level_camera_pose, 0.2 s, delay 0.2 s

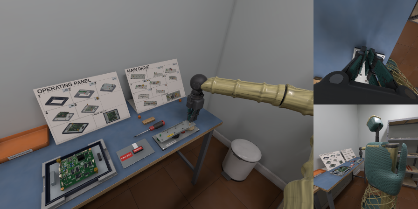R 210 552 637, 0 100 0, 51 0 -86, 8. Base. Head -20 35. Camera 606, 0 58 81, 100 0 0
R553638409500600500551500414008 B500500500 E500500

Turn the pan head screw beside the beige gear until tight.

R551638411500600499594500466023
